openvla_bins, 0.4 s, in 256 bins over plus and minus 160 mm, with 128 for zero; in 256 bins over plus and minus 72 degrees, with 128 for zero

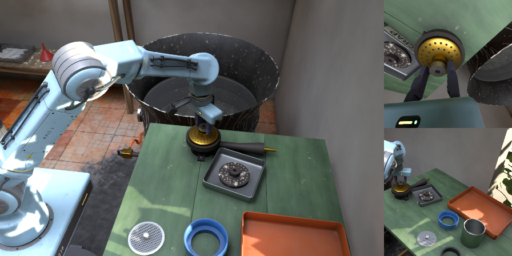R 24 -15 1003, 0 75 66, -62 -52 59, 38. Camera 759, 0 -74 -67

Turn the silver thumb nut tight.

124 134 121 129 66 73 134
